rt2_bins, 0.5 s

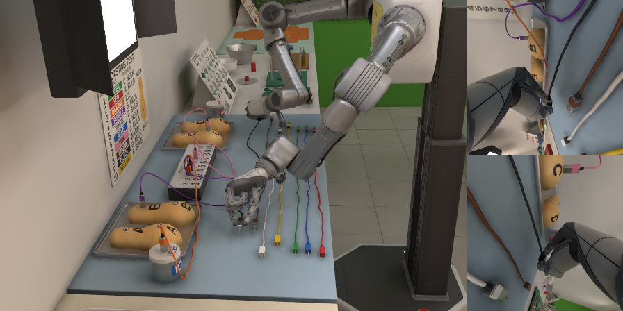R 533 -165 48, -3 -81 -58, 100 -4 0, 1, tips 16 37 134, 18 62 136, 7 47 73, -11 44 64. L 532 605 44, 0 81 -59, -100 0 -1, 1, tips 16 -37 134, 17 -62 136, 7 -47 73, -11 -44 64. Base. Camera 373 1857 801, 12 -90 -41, -99 -11 -5

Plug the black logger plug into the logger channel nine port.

0 150 182 175 194 127 129 255 128 130 128 128 127 128 128 129 125 128 129 126 125 100 152 68 122 137 254 128 131 129 128 125 130 128 127 125 128 127 126 128 128 128
